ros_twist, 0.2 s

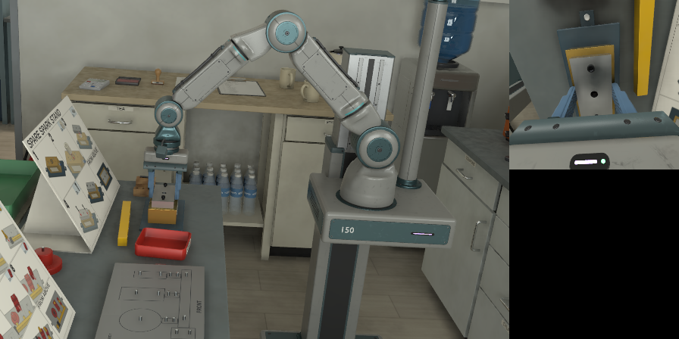R 76 -545 67, 0 -1 -100, 0 -100 1, 56. Base. Camera 1688 -458 734, -94 8 -34, 6 99 9

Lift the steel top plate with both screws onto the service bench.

twist: {linear: {x: 0.000, y: 0.000, z: 0.006}, angular: {x: 0.00, y: 0.00, z: 0.00}}
gripper: {position: 0.046}
cmd_vel: {linear: {x: 0.000, y: 0.000}, angular: {z: 0.00}}
